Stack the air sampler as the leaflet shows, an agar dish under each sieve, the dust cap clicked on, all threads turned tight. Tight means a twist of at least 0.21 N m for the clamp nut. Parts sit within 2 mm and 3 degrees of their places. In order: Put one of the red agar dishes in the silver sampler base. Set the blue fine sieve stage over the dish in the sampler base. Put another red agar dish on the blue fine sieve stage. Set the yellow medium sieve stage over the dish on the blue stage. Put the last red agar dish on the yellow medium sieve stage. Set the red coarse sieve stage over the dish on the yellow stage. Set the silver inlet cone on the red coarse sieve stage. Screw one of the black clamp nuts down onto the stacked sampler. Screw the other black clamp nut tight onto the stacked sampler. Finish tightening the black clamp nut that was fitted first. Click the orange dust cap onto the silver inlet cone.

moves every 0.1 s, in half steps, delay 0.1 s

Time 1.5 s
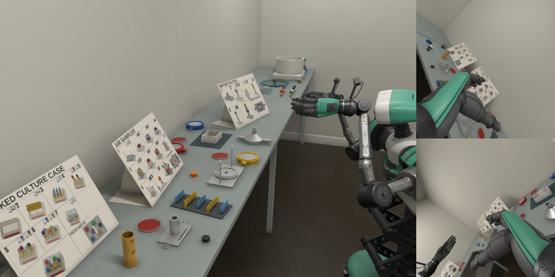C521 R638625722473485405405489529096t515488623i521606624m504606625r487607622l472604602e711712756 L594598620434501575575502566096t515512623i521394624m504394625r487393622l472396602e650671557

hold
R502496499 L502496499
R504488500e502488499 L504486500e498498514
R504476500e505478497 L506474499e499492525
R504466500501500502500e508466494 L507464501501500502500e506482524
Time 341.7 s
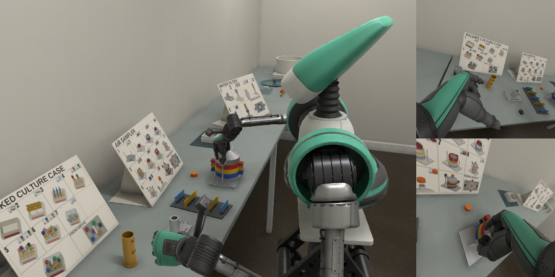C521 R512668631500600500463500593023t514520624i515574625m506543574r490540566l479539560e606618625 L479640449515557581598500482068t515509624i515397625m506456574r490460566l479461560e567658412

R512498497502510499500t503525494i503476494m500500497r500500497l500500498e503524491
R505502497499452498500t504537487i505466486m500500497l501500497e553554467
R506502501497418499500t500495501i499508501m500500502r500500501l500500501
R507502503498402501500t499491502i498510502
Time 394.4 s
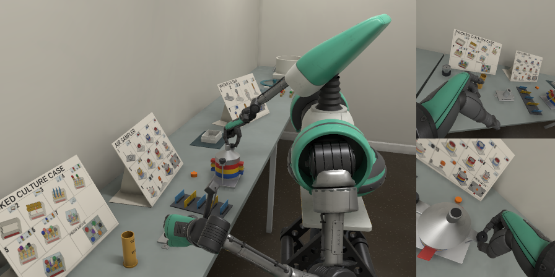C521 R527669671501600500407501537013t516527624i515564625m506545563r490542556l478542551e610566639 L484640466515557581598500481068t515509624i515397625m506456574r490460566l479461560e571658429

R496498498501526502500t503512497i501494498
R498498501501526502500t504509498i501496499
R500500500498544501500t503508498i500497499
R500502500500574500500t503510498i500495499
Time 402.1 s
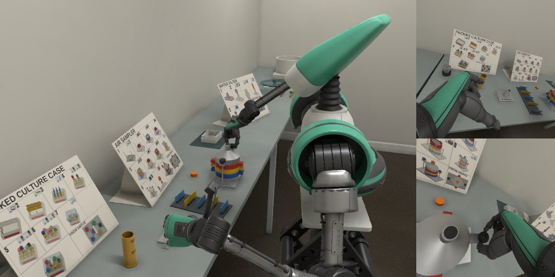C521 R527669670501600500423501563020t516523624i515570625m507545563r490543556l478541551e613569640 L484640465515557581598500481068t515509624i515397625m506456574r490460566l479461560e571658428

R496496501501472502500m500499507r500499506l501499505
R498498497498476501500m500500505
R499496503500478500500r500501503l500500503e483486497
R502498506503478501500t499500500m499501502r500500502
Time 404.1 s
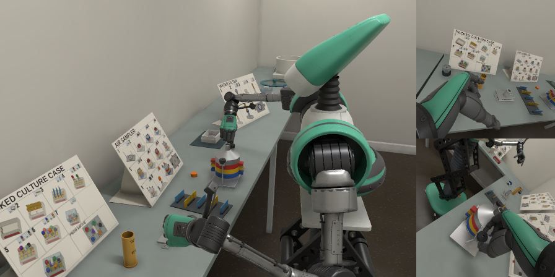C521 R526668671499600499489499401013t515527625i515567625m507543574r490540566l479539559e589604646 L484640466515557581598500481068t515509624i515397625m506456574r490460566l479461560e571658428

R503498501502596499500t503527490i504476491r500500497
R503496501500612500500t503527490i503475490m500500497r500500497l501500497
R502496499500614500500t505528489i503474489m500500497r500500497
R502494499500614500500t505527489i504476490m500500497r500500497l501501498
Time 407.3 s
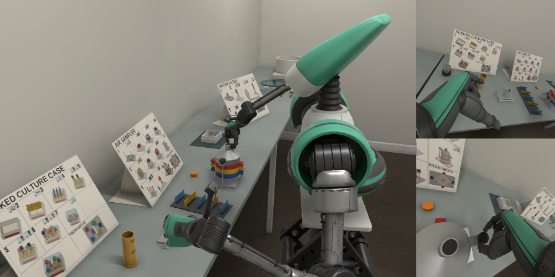C521 R526669670500600500437500578017t514524624i516569625m507545562r490543556l478541551e613573641 L484640465515557581598500481068t515509624i515397625m506456574r490460566l479461560e571658428

R497496502501454502500i499502501r500498506l501498505
R497496502501470502500t500499500m500500506r500500504l501499504
R499498498500474500500i500501500m500500506r500500503
R499496503502476499500m500499503r500500502l500500502
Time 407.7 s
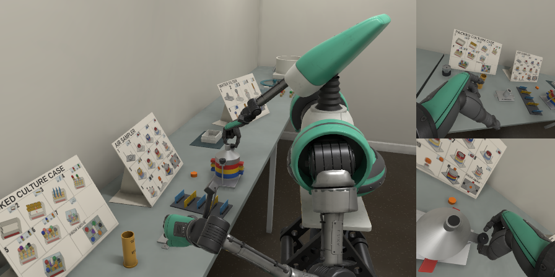C521 R526669670500600500411500546020t515522624i515571626m507544569r490541561l479539555e609565639 L484640466515557581598500481068t515509624i515397625m506456574r490460566l479461560e571658428

R502498506503478501500m499500502r500500502e523522506
R504500502498478501500i500501500r500500502l500500502
R503502498497476499500r500500502e541550511
R502502499499474498500m500500501l501500502
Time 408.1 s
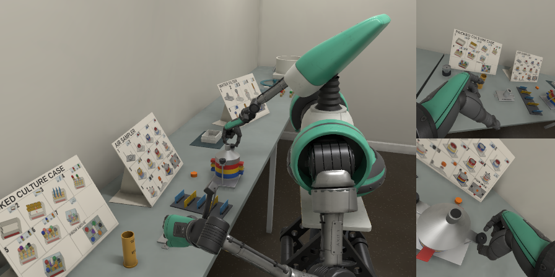C521 R526668671500600500404500529020t515522624i515571625m506543573r490541564l478539558e614570640 L484640466516557581598500481068t515509624i515397625m506456574r490460566l479461560e571658428

R503502501499464498500r500499501
R502502499500448500500m500500501
R501502497500436500500r500500501
R499500498500424500500
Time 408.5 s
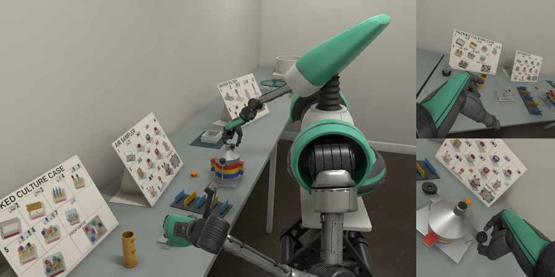C521 R526669670500600500400500498020t515522624i515572625m506543574r490540566l479539559e618582642 L484640465515557581598500481068t515509624i515397625m506456574r490460566l479461560e571658428

R498498501500408500500
R498500501500394500500
R500502500500388500500
R500502500500388500500t500504500i499497500
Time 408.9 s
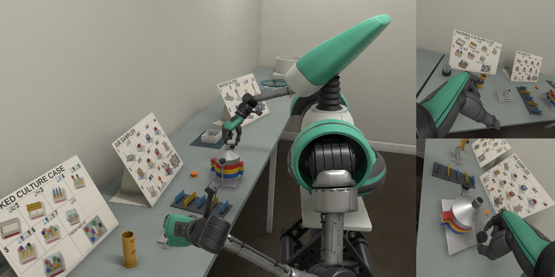C521 R526669671500600500419500442020t515522624i515572625m506543574r490540566l479539559e610591645 L484640466515557581598500481068t515509624i515397625m506456574r490460566l479461560e571658428

R501502502502388499500i499496500
R503504501502406499500i500496500
R502502499501448497500t500503500i500495500
R503500501501500497500t501505499i501493499r500500499
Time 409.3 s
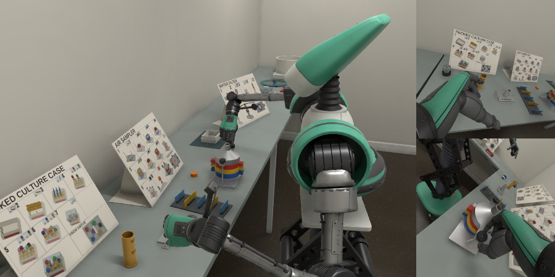C521 R526669671499600499483499402015t515526624i515569625m506543574r490540566l479539559e590603646 L484640466515557581598500481068t515509624i515397625m506456574r490460566l479461560e571658428

R503500501503556498500t502520494i503480493m500500498r500500497l500500498
R503498501502594499500t504532487i506469486m500500497
R503496501500610500500t504532487i505469486m500500497r500500497l501500497
R503496501500614500500t505533486m500500497r500500497
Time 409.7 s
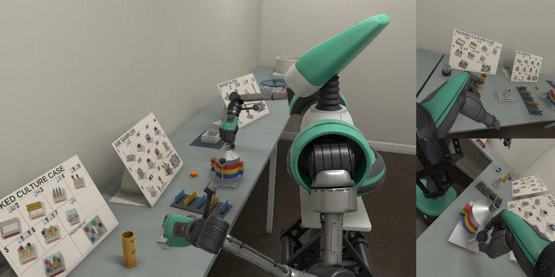C521 R526669671500600500455500411010t514529623i515564624m506543572r490540564l479539558e598600647 L484640466516557581598500481068t515509624i515397625m506456574r490460566l479461560e571658428

R503496501500616500500t505530488i505472488m500500497r500500497l501500498
R502496499501608502500t506526491i503475490m500500497r500500497l500500498
R502496499501590502500t507521493i502480493m500500497r500500497l500500498e545448481
R502496499501574502500t507517495i501484495m500500497l500500498
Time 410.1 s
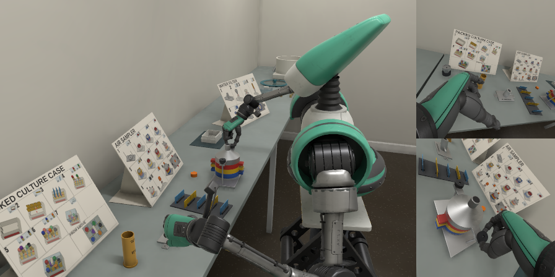C521 R526669671501600500404501472009t512529623i517563625m506543568r490540560l479539555e615585644 L484640466515557581598500481068t515509624i515397625m506456574r490460566l479461560e571658428

R500496500501566502500t507513497i499487496m500500497r500501497l500501498
R498494497501550502500t506510498i499490497m500500497l500501498
R495494496501536502500t504508498i500493498m500501498
R494494499501528502500t503506499i501495499r499501499l500501499
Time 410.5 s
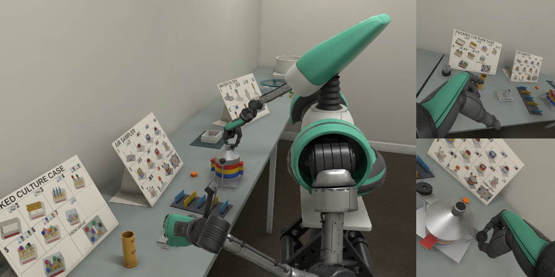C521 R527669671501600500402501519011t515528624i515564625m506543564r490541557l479540552e616574641 L484640466515557581598500481068t515509624i515397625m506456574r490460566l479461560e571658429

R493494497501526502500t502505499i500497499r499502500
R494496494501526502500t503508498i500496499e458452487
R496498493500526500500i500497499e484482494
R497498495500526500500t503511498i501495499
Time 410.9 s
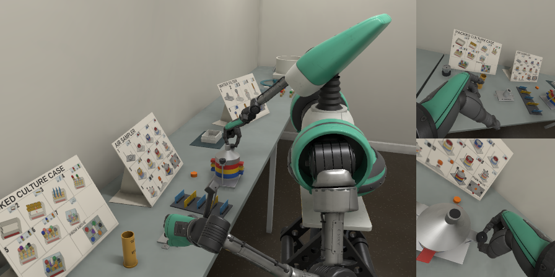C521 R527669671500600500409500542012t515527624i515564625m506544563r490543557l478541551e608564639 L484640466515557581598500481068t515509624i515397625m506456574r490460566l479461560e571658428

R497496499501526502500t503513497i501491498r500500499
R500500500499546503500t504516496i502488497
R500500500498576501500t504514496i502490497m500501500
R499500498500598500500t503510497i501493498
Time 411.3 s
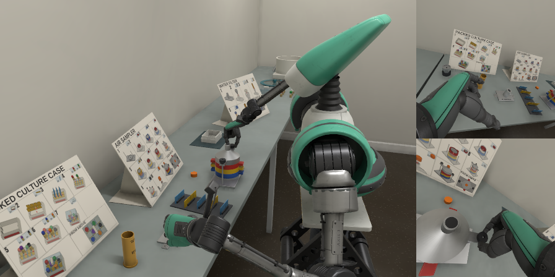C521 R527669670500600499420500560011t515528624i515564625m506544563r490543556l478541551e612568640 L484640466515557581598500481068t515509624i515397625m506456574r490460566l479461560e571658428

R499502498500608500500t502508498i500495498
R497502499500612500500t502507498
R499502498500612500500t503510498i501492498
R499502498501592497500t504516496i502487497
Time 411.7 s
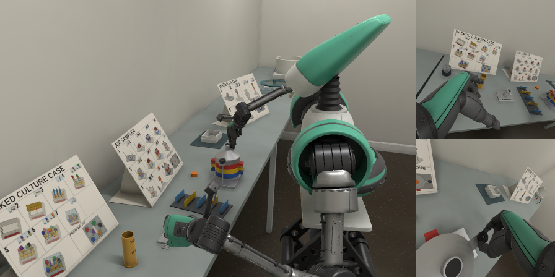C521 R526669671499600500483500599012t515528624i515564625m506545563r490543556l478541551e609583645 L484640465515557581598500481068t515509624i515397625m506456574r490460566l479461560e571658428

R499502498501550497500t504522493i503482494
Rt504520494i503483494
Rt504518495i503484495
Rt503516496i502486496
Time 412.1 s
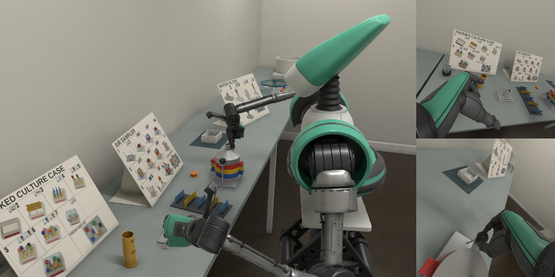C521 R526668671499600501526500597011t515529624i515564625m506545563r490543556l478541551e603596647 L484640465515557581598500481068t515509624i515397625m506456574r490460566l479461560e571658428

Rt502509498i501492498
Rt500501500i500499500
R498502501499478498500t500499500i500501500
R498502501500436500500t500499500i500501500
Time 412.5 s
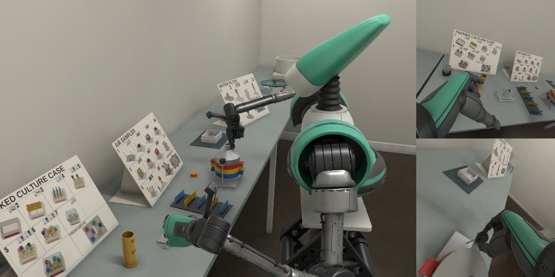C521 R526668671500600501524500597013t515528624i515566625m506545563r490543556l478541551e603596647 L484640465515557581598500481068t515509624i515397625m506456574r490460566l479461560e571658428

R500500500500402500500t500498500i500501500
R502496499500390500500t500498500i500502500
R500494500500390500500t499497499i500503499
R500496500500396500500i500502500
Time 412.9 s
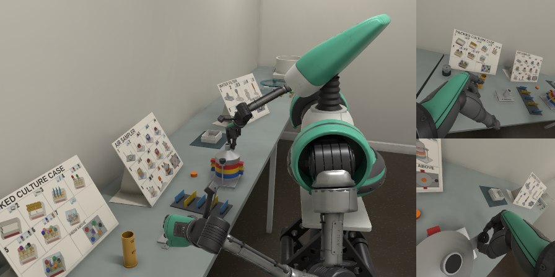C521 R526669670500600500448500585017t515524624i515568625m506545563r490543556l478541551e612575642 L484640465515557581598500481068t515509624i515397625m506456574r490460566l479461560e571658428

R498498501500406500500t500498500i500502500m500499504r500498502l500499502
R497496502501434502500i500502500m500498507r500499504l500498505
R497494502501460502500i500502500m500498507r500499503l500499504
R497496499500472500500m500500506r500499506
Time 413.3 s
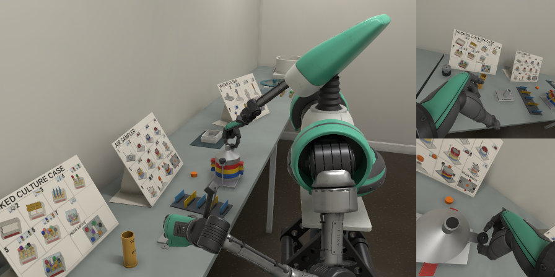C521 R526669670500600500414500551019t515522624i515570625m506543569r490541559l478540554e611567640 L484640466515557581598500481068t515509624i515397625m506456574r490460566l479461560e571658428

R496498498500474500500l501500502
R499498503501476502500m500500502r500500504
R503498505501478502500m500500501r500500502l500500502e536536510
R504500502498476501500m500500501l500500502e547550512
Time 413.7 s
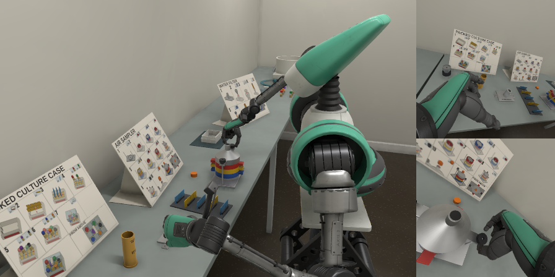C521 R526669671500600501406500535020t515522624i515571625m506543573r490540565l479540557e608564639 L484640465516557581598500481068t515509624i515397625m506456574r490460566l479461560e571658428

R504502499499474498500r500500501
R503502498499470498500
R502502499499456498500l501500501
R500502500500440500500
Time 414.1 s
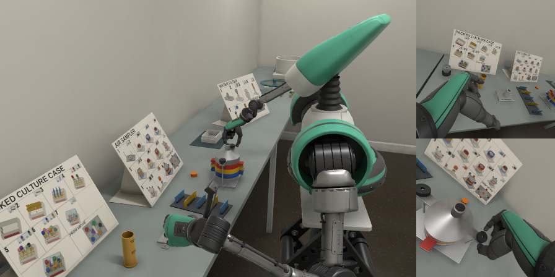C521 R527669671500600500400500509020t515522624i515571625m506543574r490540566l478539559e618577641 L484640466515557581598500481068t515509624i515397625m506456574r490460566l479461560e571658429

R499500498500432500500
R500500500500418500500
R500500500500400500500m500500501
R497500499500390500500
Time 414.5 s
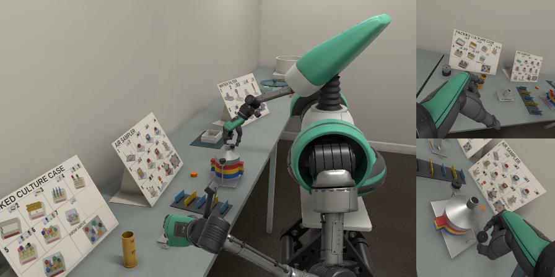C521 R526669671500600500408500460020t515522624i515571625m506543574r490540566l479539559e616586644 L484640466515557581598500481068t515509624i515397625m506456574r490460566l479461560e571658429

R497500499500386500500t500501500
R501502502502386499500t500505500i500497500
R503504501502392499500
R503502501501426497500t500504500i500496500
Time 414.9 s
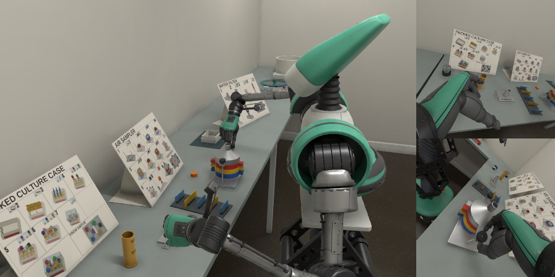C521 R526669671499600500468500405017t515525624i515570625m506543574r490540566l479539559e597600647 L484640466515557581598500481068t515509624i515397625m506456574r490460566l479461560e571658429

R503502501501472497500t500503500i500497500
R503500501502532499500t500499500i500499500
R503498501502580499500t501509498i501492498m500500499r500500499
R503496501502604499500t502525491i503477492m500500497r500500497l500500498
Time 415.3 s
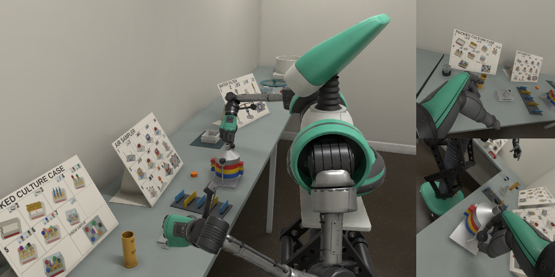C521 R526669671499600500472500404013t515527624i516567625m506543574r490540566l479539559e591603646 L484640466516557581598500481068t515509624i515397625m506456574r490460566l479461560e571658429

R503496501500612500500t504537484i506466484
R500496500498616501500i506466484m500500497r500500497l501500497
R500496500498614501500t504533486i506469486m500500497r500500497
R500496500501598502500t504530488i505473489m500500497l501501498e554442480
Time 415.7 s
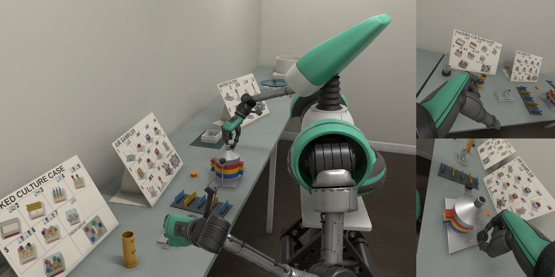C521 R526669671501600500411501454009t515530624i515564624m507543571r490540562l479540557e610590645 L484640466515557581598500481068t515509624i515397625m506456574r490460566l479461560e571658429

R500496500501580502500t504525491i504478492m500500497r500500497l500500498
R500496500501570502500t503519494i503483495m500500497l500500498
R498494501501558502500t503514496i502488497m500500497r500501497l500500498
R494494499501542502500t502510497i501491497m500500497l500501498
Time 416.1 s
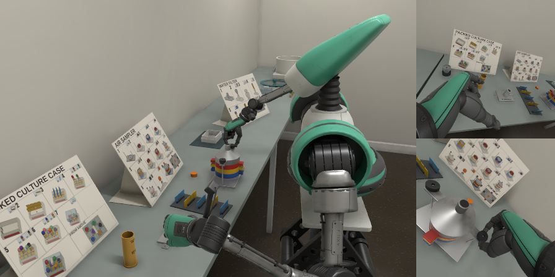C521 R527669671500600500401500515010t515529624i516565625m507543566r490540559l479540554e616575641 L484640466515557581598500481068t515509624i515397625m506456574r490460566l479461560e571658428

R494494499501532502500t501508498i500493498m500500497r500501498l500501498
R494494499501530502500t501508498i500495499m500501498e459446489
R493496497500528500500t502512497i500492498r499501499l500501499e462456490
R495496496498528501500t503515496i501491498m500501499l500501499e482480495
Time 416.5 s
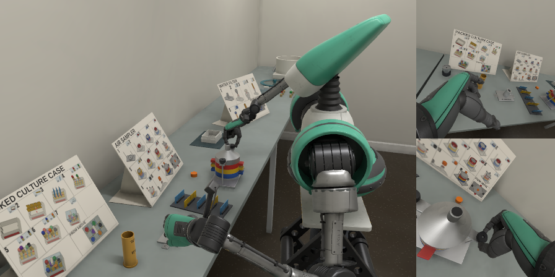C521 R527669671500600501406500535012t514527624i516564625m507544563r490541557l478541552e611566640 L484640466515557580598500481068t515509624i515397625m506456574r490460566l479461560e571658428

R497496499498528501500t504513497i501493498r500501499
R498496501499530503500t505511497i501495498r500502499
R500498500500544500500t505510498i501496499
R500500500500570500500
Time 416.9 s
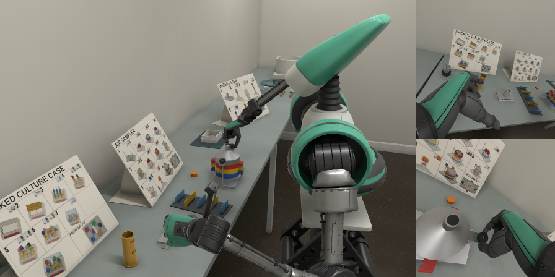C521 R527669670500600500416500554012t514527624i515564624m507545563r490543556l478542551e611566640 L484640466515557581598500481068t515509624i515397625m506456574r490460566l479461560e571658429

R500500500500592500500t504514496i501492498m500500501
R500500500500604500500t504518495i501488496
R498500501500612500500t504517495
R498502501500614500500i502488497
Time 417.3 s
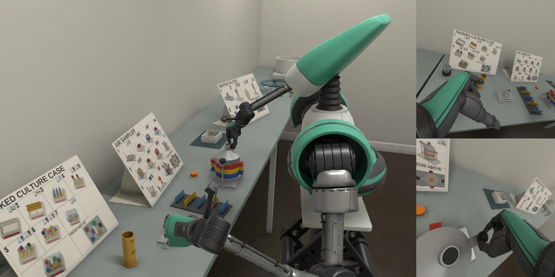C521 R526669671499600500477500597011t514529624i515564624m507545563r490543556l478542551e610581644 L484640465515557581598500481068t515509624i515397625m506456574r490460566l479461560e571658428

R500502500499604498500i502488497m500500499
R500502500499564498500t505518495i502487497
R500502500t505517495
Rt505515496i501489497
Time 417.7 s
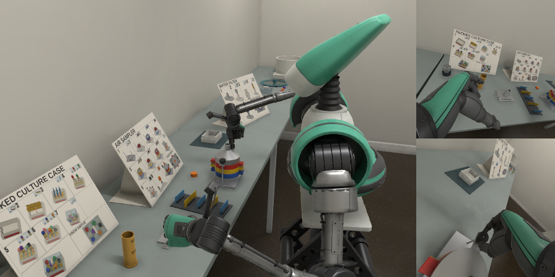C521 R526669671499600501525500597011t514529624i515564625m507545562r490543556l478542551e603595646 L484640465515557581598500481068t515509624i515397625m506456574r490460566l479461560e571658428

R500502500499502498500t505513497i501491498
Rt504510498i501494499
Rt504508498i501496499
Rt503505499i501497499m500500501
Rt501502500i500499500m500500501
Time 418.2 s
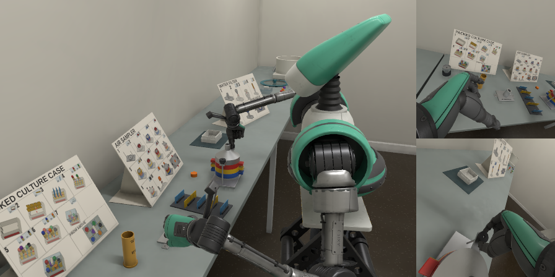C521 R526669671499600501525499597012t514528624i515565625m507545563r490543556l478542551e603596646 L484640465515557581598500481068t515509624i515397625m506456574r490460566l479461560e571658429

R501502502499488498500t500499500i499500500m500500499
R499500503499448498500t500499500i500501500m500500499
R498500501499408498500t500499500i500502500
R502498499501390497500t500498500i500503500
R504498499502388499500t500495499i500506500m500499503r500499502l500499501
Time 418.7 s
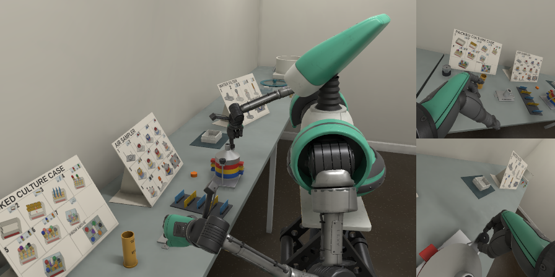C521 R526669671500600500480500598016t515525625i515567625m507545562r490543556l478542551e610580644 L484640466515557581598500481068t515509624i515397625m506456574r490460566l479461560e571658429

R503496501500396500500t500494499m500499506r500498503l501498503
R502498499499406498500t500496500i500504500r500498507l501498506
R498498501500430500500m500500506r500500504l500500504
R498498504501464502500m500500506r500500502l500500502
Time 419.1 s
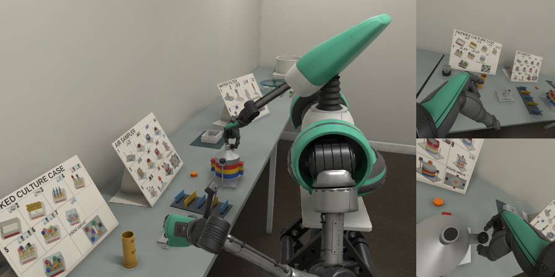C521 R527669670501600500420500560024t515519624i515573625m507543568r490541561l479540555e612568640 L484640466515557581598500481068t515509624i515397625m506456574r490460566l479461560e571658429

Rt500501500r500500502l500500502
R500498500498500501500m499500503
Rr500500502
Rm500500501r500500502l501500501
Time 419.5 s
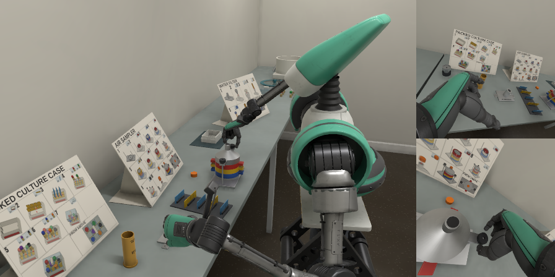C521 R526669670500600500415500552023t515520624i515574625m506543573r490541564l478540558e611567640 L484640466515557581598500481068t515509624i515397625m506456574r490460566l479461560e571658429

hold
R502500499r500499501
R504500495r500499501l500499501
R504500492t500505500i500495500
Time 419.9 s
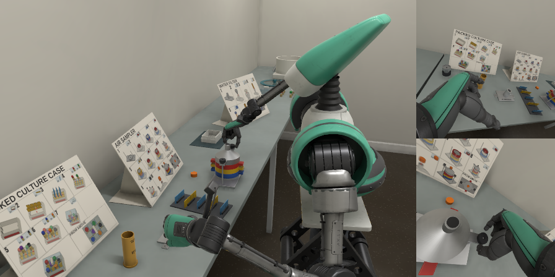C521 R526669670500600500415500553023t515520624i515574625m506543574r490541565l479540559e611567640 L484640466515557581598500481068t515509624i515397625m506456574r490460566l479461560e571658429

hold
Rt500505500i500495500
Rt500504500i500495500
Rt500504500
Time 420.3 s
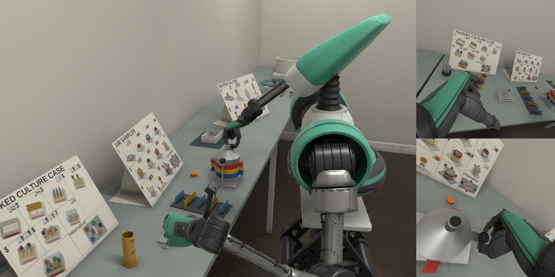C521 R527669669500600500415500553015t515526624i515568626m506543574r490540566l478539559e612567640 L484640466515557581598500481068t515509624i515397625m506456574r490460566l479461560e571658429

Rt501509498i501490498m500500499r500500499l500500499
Rt502520494i503479493m500500497r500500497l501501498
Rt502516495i503482494l501501497
Rt501514496i502485495m500500497r500500497
Rm500500497r500500497l501500498
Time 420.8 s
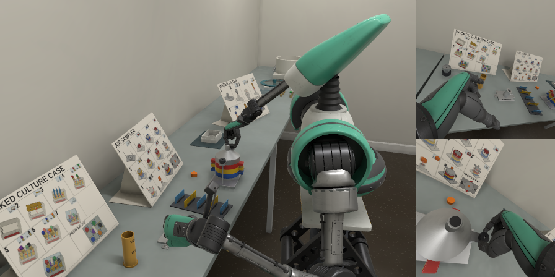C521 R527669669500600500415500553009t515530624i516565625m507543571r490540563l479540557e612567640 L484640466515557581598500481068t515509624i515397625m506456574r490460566l479461560e571658429

Rm500500497r500500497l500500498
R501498502500502500500t501513496i502486496m500500497r500500497l500500498
R503500501500524500500m500500497r500500497l500500498
R504502502499562498500t501512497i502487497m500500497l500501498
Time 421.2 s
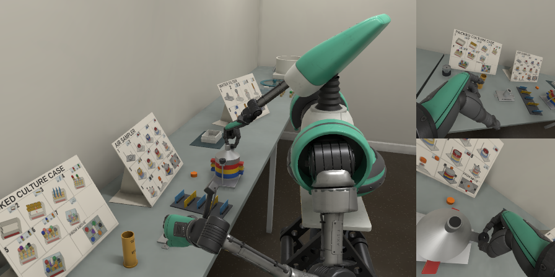C521 R527669669500600500419500558010t515530624i515565625m507543567r490540559l479540554e613568640 L484640465515557581598500481068t515509624i515397625m506456574r490460566l479461560e571658429

R504502502500590500500t501513497i502485496m500500497r500501498l500501498
R504502502500606500500
R504504502500614500500i502484495m500501498r500501498l500501498
R505504504499616498500t500511497i502486496r499501499
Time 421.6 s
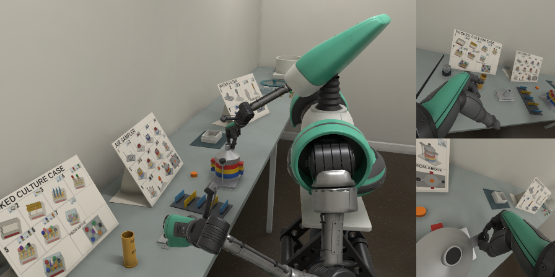C521 R526668670499600500468500595010t516530624i516566626m507543564r490541557l478541552e612578643 L484640465515557581598500481068t515509624i515397625m506456574r490460566l479461560e571658428

R507506500499602498500t499508498i501489497m500501499
R506506498499560498500t499507498i500491498r500502499
hold
R508504497
